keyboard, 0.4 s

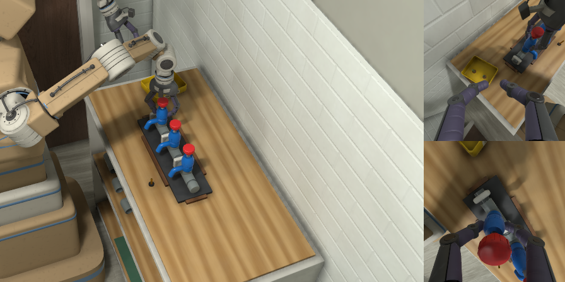R -32 1393 1376, 0 100 -1, 98 0 -20, 32, tips 0 -25 145, 0 24 146. L -141 1288 1570, 54 82 -21, -35 -1 -94, 20, tips 0 18 146, 0 -18 146. Base. Camera 1512, 7 74 67, 100 -10 0

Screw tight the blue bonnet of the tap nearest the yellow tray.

R> d1 e45 x14 thumb 0 0 1
